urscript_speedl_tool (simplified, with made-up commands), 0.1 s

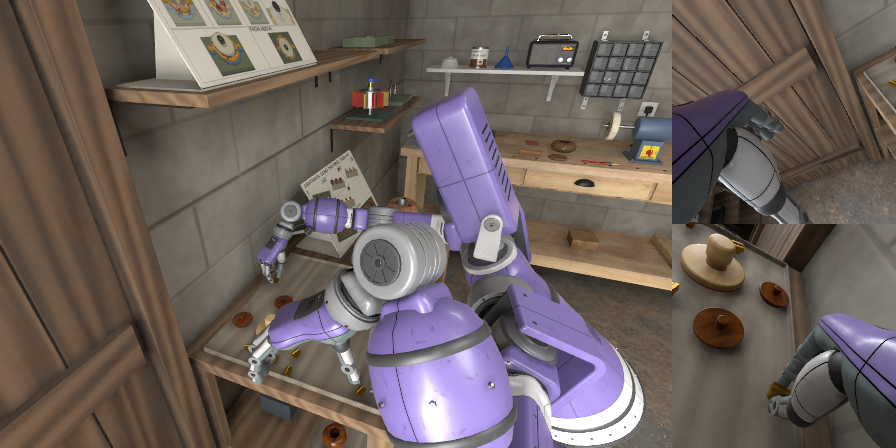R -212 718 941, 0 100 0, -69 0 -72, 3, tips 15 34 124, 16 59 125, 6 44 66, -10 41 58. L -42 390 320, 0 100 0, 98 0 -22, 96, tips 15 12 123, 21 -106 124, 4 -106 125, -13 -107 122. Base. Camera 1592, -1 49 87, 100 2 0

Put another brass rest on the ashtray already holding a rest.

right: speedl(in_tool([0.015, -0.041, -0.050, -0.01, -0.01, 0.18]), a=5)
right: rq_move(255)
right: set_thumb([0.000, 0.000, 0.000])
right: set_index([0.000, 0.000, 0.000])
right: set_middle([0.000, 0.000, 0.000])
right: set_ring([0.000, 0.000, 0.000])
left: speedl(in_tool([0.000, 0.000, 0.000, 0.00, 0.00, 0.00]), a=5)
left: rq_move(0)
left: set_thumb([0.000, 0.000, 0.000])
left: set_index([0.000, 0.000, 0.000])
left: set_middle([0.000, 0.000, 0.000])
left: set_ring([0.000, 0.000, 0.000])
set_base([0.000, 0.000, 0.00])
